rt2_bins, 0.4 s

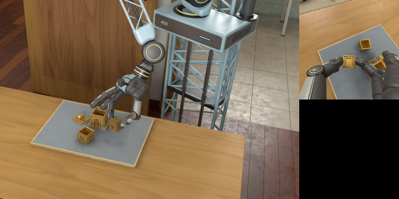R 623 83 109, 53 -10 -84, -10 -99 5, 30, tips 0 -28 175, 30 103 172, 0 25 177, -30 103 173. Camera 1535 868 1005, -68 -48 -55, -62 78 7

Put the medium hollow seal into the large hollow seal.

0 150 75 126 129 128 162 230 128 128 128 128 124 130 128 128 128 128 125 129
